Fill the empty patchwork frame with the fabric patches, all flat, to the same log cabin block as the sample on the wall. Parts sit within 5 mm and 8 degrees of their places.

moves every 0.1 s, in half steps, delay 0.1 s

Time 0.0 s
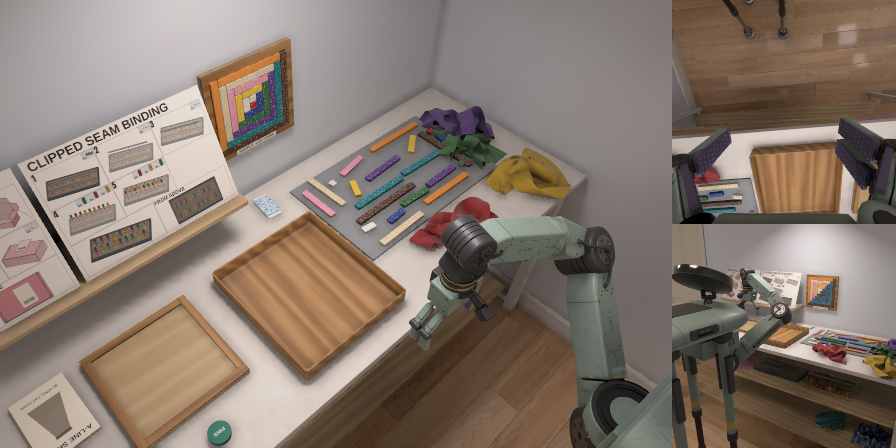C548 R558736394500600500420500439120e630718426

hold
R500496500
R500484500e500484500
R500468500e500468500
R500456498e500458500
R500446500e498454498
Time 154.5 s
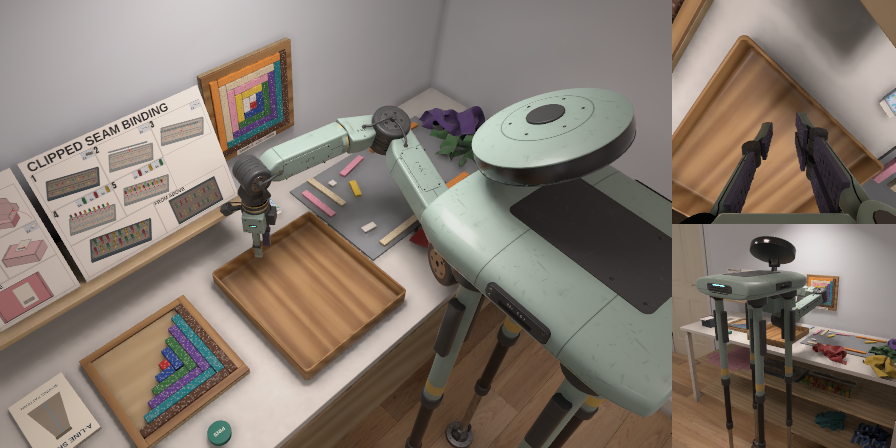C548 R459776479499600500508500600029e537717520

R565502591500476498500
R565500591500474498500
R563500589500474498500
R565500589500476498500
R563500591500476500500
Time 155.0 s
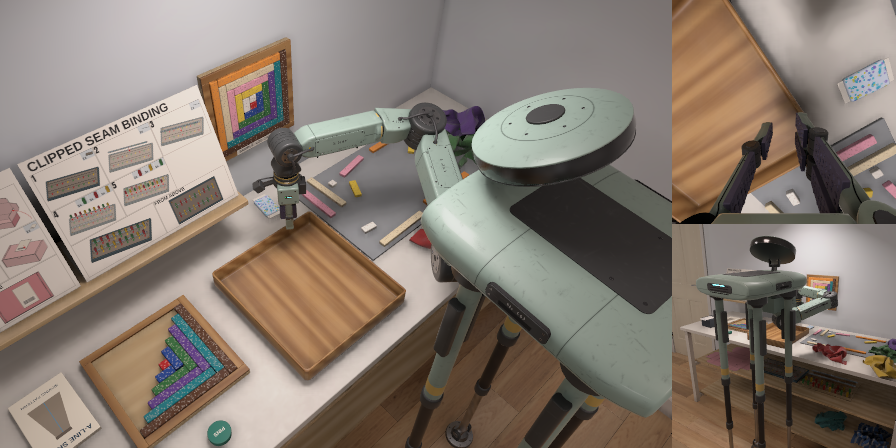C548 R477776503500600500484500599029e561720529

R561500590500476500500
R563500589502476498500e571522504
R565500589502474498500e567524502
R563500589500474500500e564514497
R563500589500476500500e560512494
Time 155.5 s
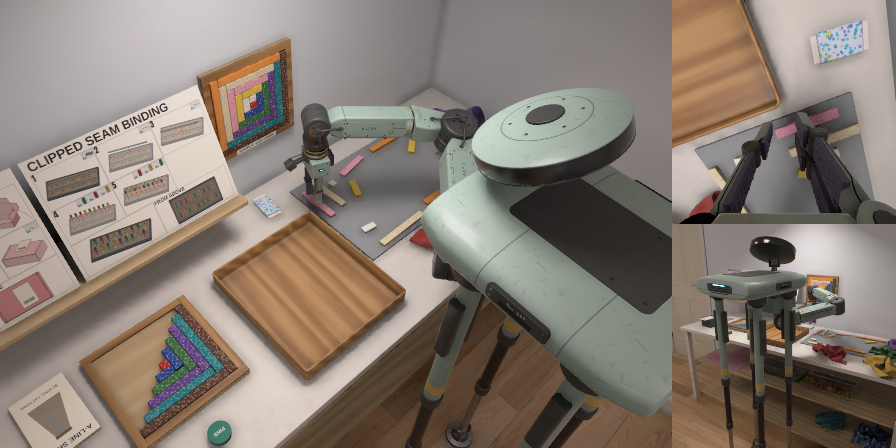C548 R494776528500600500462500592029e582726531

R563502591500476498500
R563502589500474498500
R565504589502474498500
R563514589502474500500
R558530583500476500500
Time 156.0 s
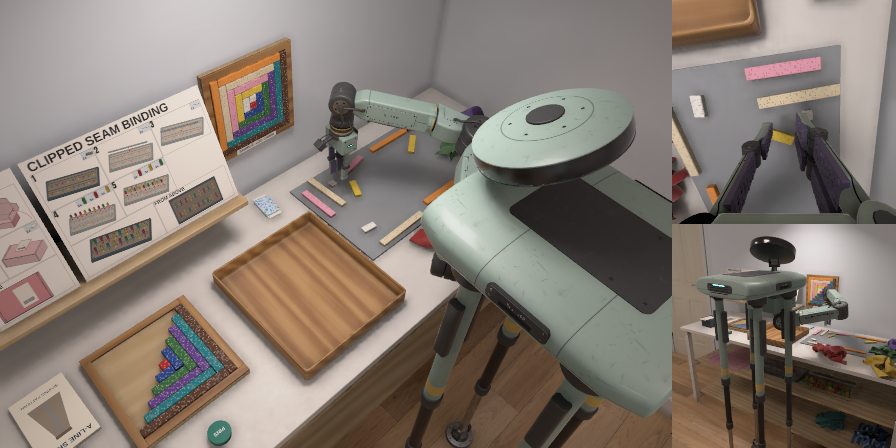C548 R511777552500600500441500581029e596729529

R551542572500478500500
R540542555502480500500
R525532536502484498500
R512520519502492498500
R503508507502496500500
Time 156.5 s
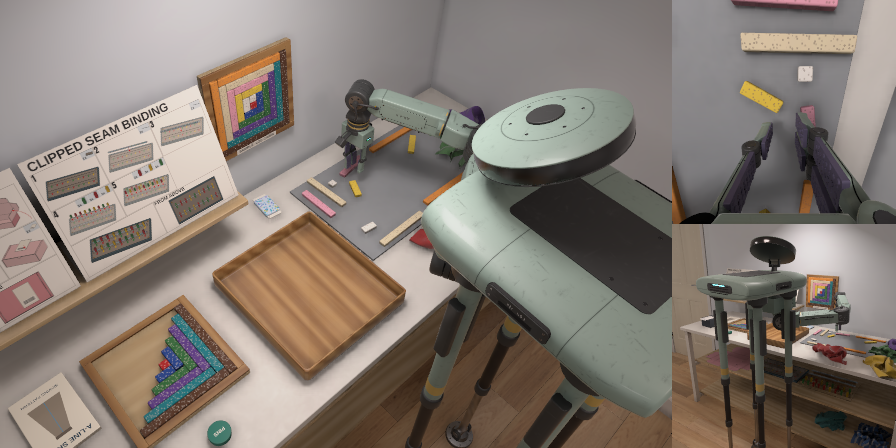C548 R522786567500600500428500569029e603735528

hold
R500500500500500500500
hold
hold
B501503500
B502510500
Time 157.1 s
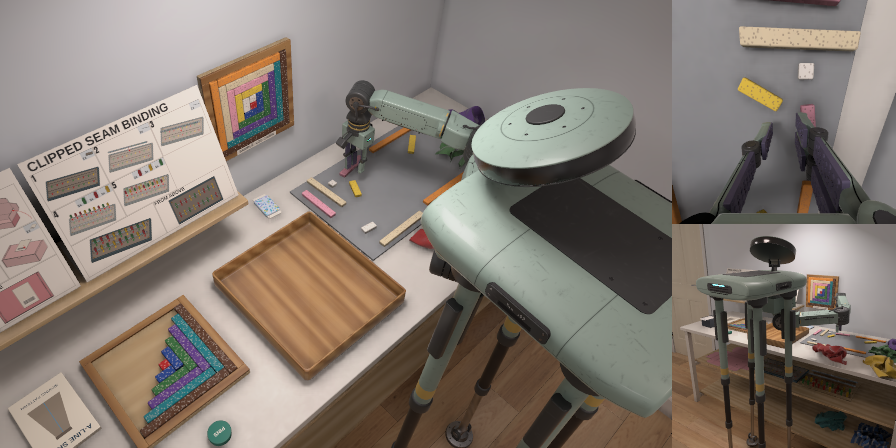C548 R522787568500600500427500568029e603736528

B504519500
B507527500
B508532500
B507531500
B506526500
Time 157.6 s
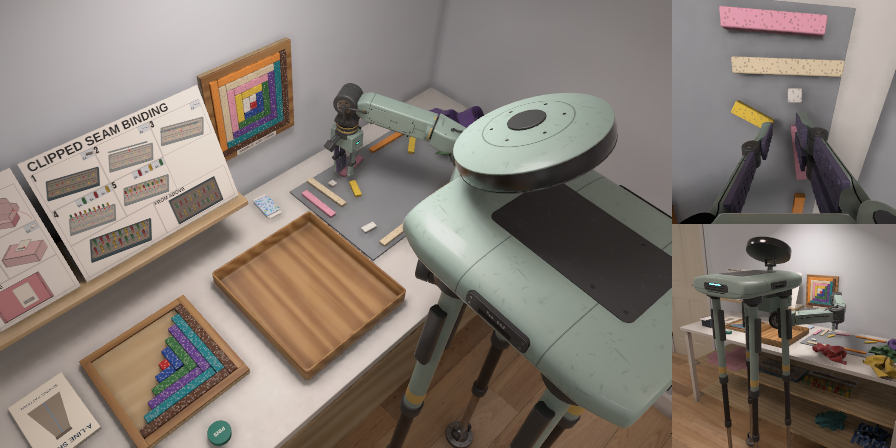C548 R512787563500600500427500568029e593736523

B504518500
hold
hold
hold
hold
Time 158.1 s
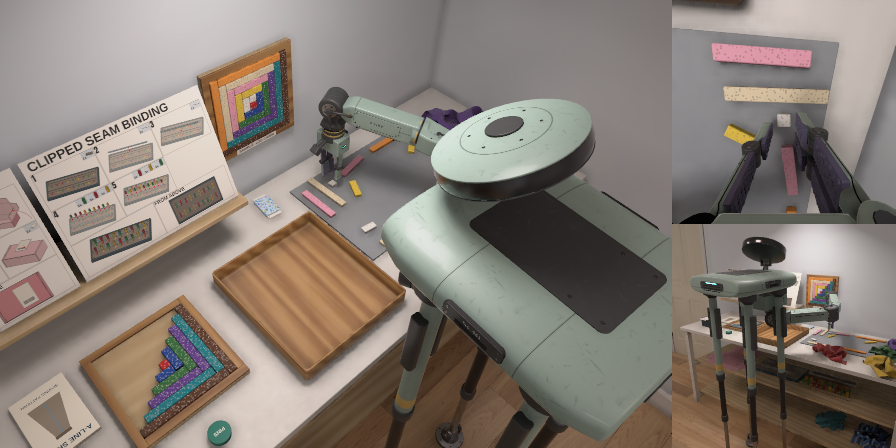C548 R504787560500600500427500568029e585736520

hold
hold
hold
R498526500
R496548499
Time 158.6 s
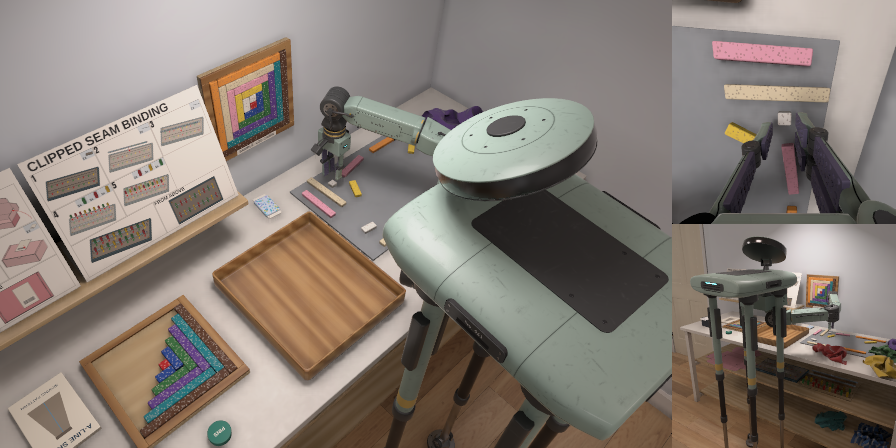C548 R505787560500600500427500568029e585736520

R496546499500498500500
R498526500
R500510500
hold
hold
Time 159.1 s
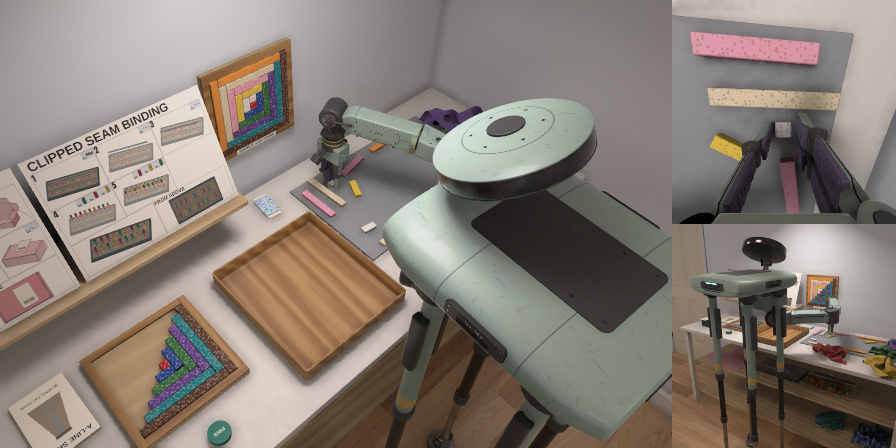C548 R504795560500600500427500568029e585740520

R500500500500500500482
hold
hold
hold
hold
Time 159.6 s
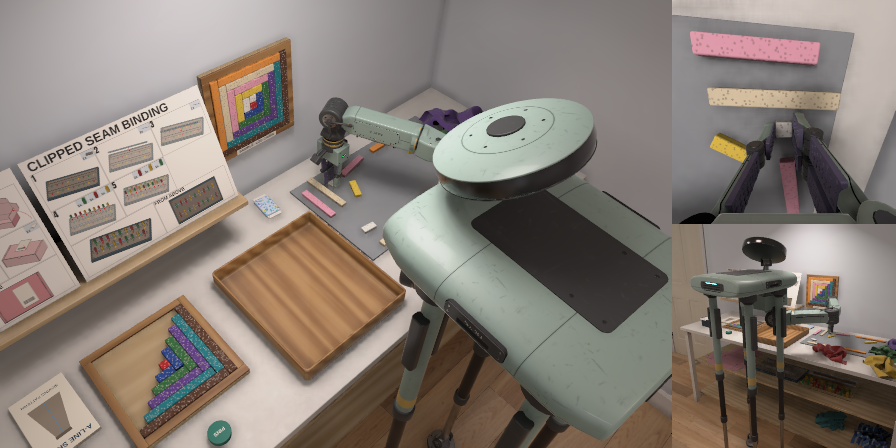C548 R504795560500600500427500568021e585740520

hold
hold
hold
hold
hold
R500480500
